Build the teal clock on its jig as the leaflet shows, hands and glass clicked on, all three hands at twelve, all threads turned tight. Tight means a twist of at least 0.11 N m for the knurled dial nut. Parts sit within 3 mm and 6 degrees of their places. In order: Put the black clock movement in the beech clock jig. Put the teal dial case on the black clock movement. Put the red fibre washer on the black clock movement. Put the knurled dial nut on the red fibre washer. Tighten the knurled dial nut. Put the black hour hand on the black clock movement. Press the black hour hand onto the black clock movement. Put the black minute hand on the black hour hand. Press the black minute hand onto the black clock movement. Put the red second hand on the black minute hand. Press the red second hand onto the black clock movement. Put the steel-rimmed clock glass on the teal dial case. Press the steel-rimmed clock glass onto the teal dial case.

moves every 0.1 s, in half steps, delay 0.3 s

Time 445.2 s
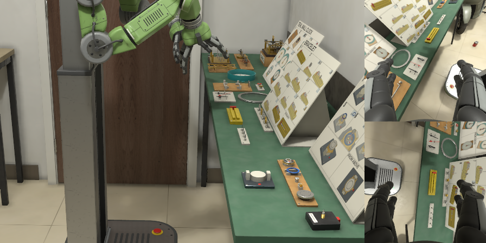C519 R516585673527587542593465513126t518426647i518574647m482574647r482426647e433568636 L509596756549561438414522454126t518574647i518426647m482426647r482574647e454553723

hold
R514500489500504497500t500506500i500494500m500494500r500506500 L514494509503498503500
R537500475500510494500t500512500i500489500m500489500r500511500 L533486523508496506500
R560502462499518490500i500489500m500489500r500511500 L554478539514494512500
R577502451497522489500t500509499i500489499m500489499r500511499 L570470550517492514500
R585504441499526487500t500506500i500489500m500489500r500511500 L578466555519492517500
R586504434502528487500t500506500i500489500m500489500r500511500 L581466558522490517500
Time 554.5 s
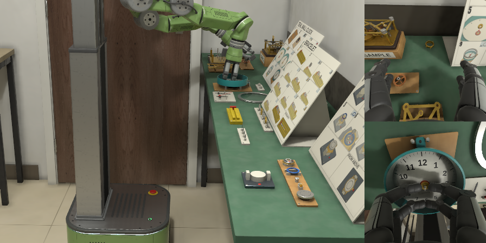C519 R547631783482598501495500400011t519486631i518513631m482507630r482493630e492546751 L577615863582557497497500400126t518579644i518421644m482421644r482579644e455573832

Rt500501500i500499500r500494501
hold
Rr500497501
R497498497501488499500
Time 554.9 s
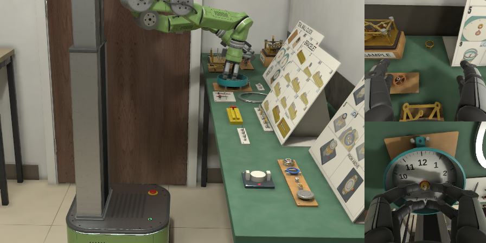C519 R547631783482598501495500400017t519483631i518517631m482512630r482488630e492546751 L577615863582557497497500400126t518579644i518421644m482421644r482579644e455573832

R497494494501466499500e494520500 Le501498501
R499494490500442500500i500500499e494528503 Le501496501
R502496487500422500500e497524506 Le501496501
R505496487500408500500
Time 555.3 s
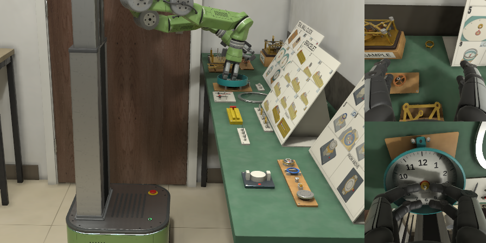C519 R547631783483599500502500400014t519485631i518515631m482514630r482485630e491547751 L577615863582557497497500400126t518579644i518421644m482421644r482579644e455573832

R506498486499398499500
R507500487500392500500
R512500489500388500500
R513498493500388500500
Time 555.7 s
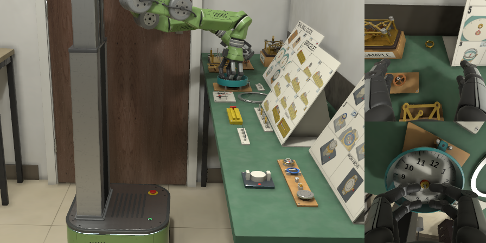C519 R548630780487599489565500424014t519485631i518515630m482514630r482485630e489552752 L577615863582557497497500400126t518579644i518421644m482421644r482579644e455572832

R514498495500388500500
R513500496500388500500
R513500502500388500500
R513498505500388500500
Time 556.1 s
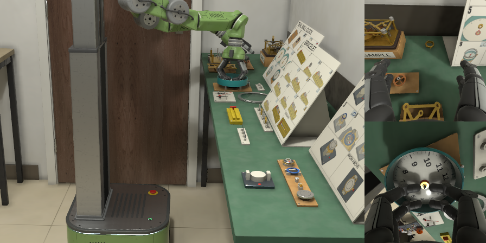C519 R551630779497599483599500485014t519485631i518515630m482514630r482485630e486556751 L577615863582557497497500400126t518579644i518421644m482421644r482579644e455572832

R511500509500388500500
R510498510501388499500
R505500511501388499500
R504500513500388500500
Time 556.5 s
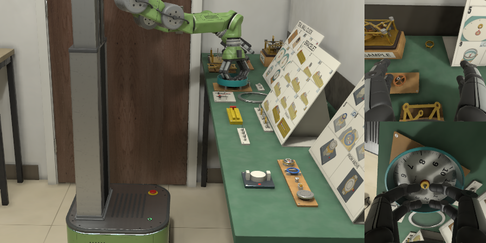C519 R555630779510599486579500562014t519485631i518515630m482514630r482485630e481561749 L577615863582557497497500400126t518579644i518421644m482421644r482579644e455572832

R503498514499390499500
R497498514500388500500
R494500514500388500500
R493498513500388500500
